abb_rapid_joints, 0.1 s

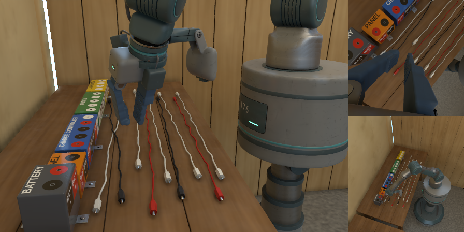R joints -30 42 97 -29 53 -53, 553 191 954, 9 -41 -91, -97 -23 1, 18. Torso joints 229. Base. Camera 670 762 1160, -31 -89 -34, -95 33 0
MoveAbsJ [-30.2,41.6,96.9,-29.4,53.2,-52.9], vmax, fine, tool0;
g_MoveTo 17.9;
Set_torso [228.9];
Set_base [0.0,0.0,0.0];

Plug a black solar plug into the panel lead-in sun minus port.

MoveAbsJ [-25.9,51.1,83.8,-14.3,56.0,-55.0], vmax, fine, tool0;
g_MoveTo 18.2;
